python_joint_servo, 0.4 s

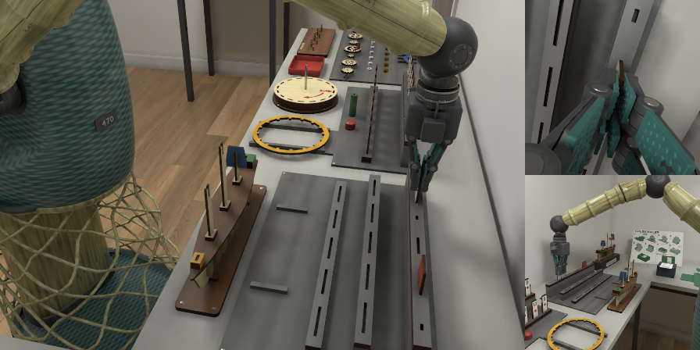R joints 129 -5 36 74 -28 -62 114, 825 132 106, 0 0 -100, 95 31 0, 3. Torso joints 486. Base. Camera 960 -615 591, -43 71 -56, 86 52 -1
arm.servo_j([2.257, -0.093, 0.636, 1.299, -0.481, -1.088, 1.991])
arm.gripper.move(0.003)
torso.move(0.486)
base.move(0.000, 0.000, 0.000)

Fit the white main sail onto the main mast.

arm.servo_j([2.297, -0.074, 0.667, 1.281, -0.479, -1.156, 1.972])
arm.gripper.move(0.000)
